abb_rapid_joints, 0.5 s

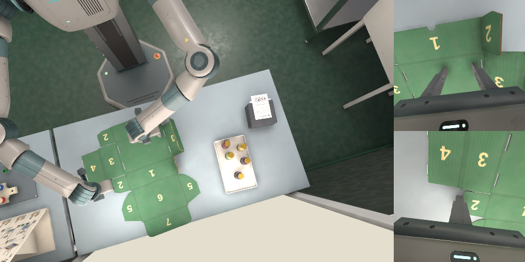R joints 80 23 -103 59 -89 71 -143, 746 -216 12, 0 0 -100, 0 100 0, 0. L joints 84 17 -110 91 -96 68 -104, 594 41 15, 0 0 -100, 1 100 0, 72. Torso joints 739. Base. Camera 798 202 1132, -14 5 -99, 34 94 0
T_ROB_R: MoveAbsJ [80.5,23.2,-102.9,58.9,-88.8,71.2,-143.5], vmax, fine, tool0;
T_ROB_R: g_MoveTo 0.0;
T_ROB_L: MoveAbsJ [84.4,17.1,-110.2,91.1,-96.3,68.3,-104.2], vmax, fine, tool0;
T_ROB_L: g_MoveTo 71.7;
Set_torso [738.8];
Set_base [0.0,0.0,0.0];

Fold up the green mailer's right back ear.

T_ROB_R: MoveAbsJ [81.1,22.2,-102.7,58.7,-88.7,72.0,-142.7], vmax, fine, tool0;
T_ROB_L: MoveAbsJ [83.3,16.8,-110.8,90.0,-97.0,67.6,-104.6], vmax, fine, tool0;
T_ROB_L: g_MoveTo 72.4;
Set_torso [737.6];
Set_base [0.0,-0.1,-0.1];
